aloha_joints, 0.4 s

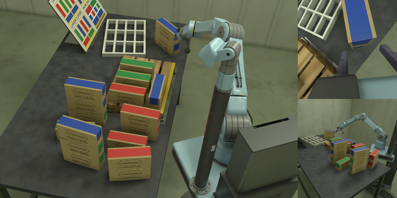R joints 20 53 24 76 2 15 -39, 805 -39 872, 67 21 -72, 30 -95 1, 72. Torso joints 438. Base. Camera -735 663 2072, 66 -24 -71, -31 -95 3
[0.353, 0.930, 0.417, 1.329, 0.033, 0.263, -0.680, 1.00, 0.438, 0.000, 0.000, 0.000]

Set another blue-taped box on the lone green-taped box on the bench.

[0.314, 0.976, 0.390, 1.229, 0.018, 0.314, -0.679, 1.00, 0.438, 0.000, 0.000, 0.000]
